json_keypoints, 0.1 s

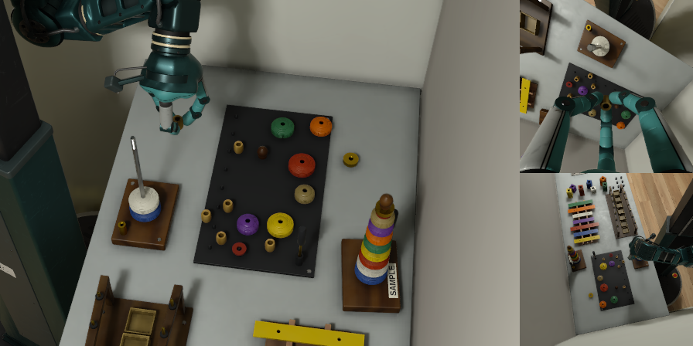R 71 -258 228, 0 0 -100, 95 30 0, 13, tips 0 -14 153, 12 7 153, -14 8 152. Base. Camera -667 -820 1332, 52 28 -81, 49 -87 1
{"arm": {"points": [70.2, -257.5, 348.4, 55.0, -262.7, 228.4, 86.2, -252.8, 228.5], "thumb": [0.0, -14.4, 152.5], "index": [12.0, 6.9, 152.5], "middle": [-13.6, 7.9, 152.5]}, "base": [0.0, 0.0, 0.000]}

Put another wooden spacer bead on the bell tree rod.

{"arm": {"points": [33.2, -236.5, 372.4, 23.9, -239.9, 252.4, 42.6, -232.8, 252.4], "thumb": [0.0, -6.6, 148.9], "index": [1.9, 1.4, 146.9], "middle": [-3.3, 2.3, 146.9]}, "base": [0.0, 0.0, 0.001]}
